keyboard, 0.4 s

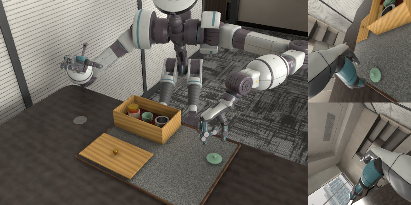R -318 611 1224, 72 -14 -68, -67 -41 -62, 119, tips 21 -14 152, 30 130 154, 6 130 155. L 213 865 1010, 8 91 -40, 98 1 21, 37, tips 22 -18 153, 22 -97 154, 9 -54 92. Camera 1760, -2 55 83, 100 4 0

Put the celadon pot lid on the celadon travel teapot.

L> d6 f12 s6 k1 e1
